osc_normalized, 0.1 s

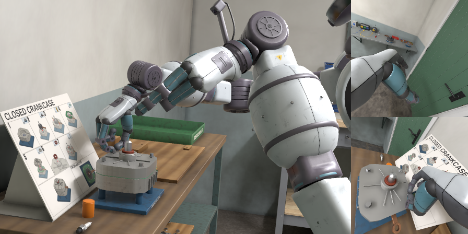R 792 27 985, -1 0 -100, 63 77 0, 0, tips 25 46 133, 31 70 136, 9 53 87. L 532 589 1232, 79 4 -61, 9 -100 4, 68, tips 21 2 153, 21 -118 155, 9 -54 93. Base. Camera 271 1553 1380, 21 -96 -17, -97 -23 7

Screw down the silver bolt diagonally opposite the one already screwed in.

[-0.003, -0.005, 0.001, 0.000, -0.002, -0.248, 1.00, 0.000, 0.000, 0.000, 0.000, 0.000, 0.000, 0.000, 0.001, -0.008, 0.000, 0.000, 0.000, 0.000, 0.000, 0.000, -0.14, 0.000, 0.000, 0.000, 0.000, 0.000, 0.000, 0.000, 0.000, 0.000, 0.000, 0.000, 0.000]
